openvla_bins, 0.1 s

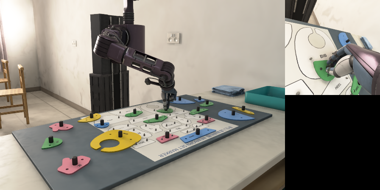R 107 54 1084, 0 97 23, 26 -22 94, 7, tips 13 29 105, 20 47 106, 5 49 105, -9 34 51, -18 33 46. Base. Camera 333, 0 -97 -23

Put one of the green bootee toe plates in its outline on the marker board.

128 124 127 128 128 128 0 128 128 128 128 128 128 128 128 128 128 128 128 128 128 128 128 128 128
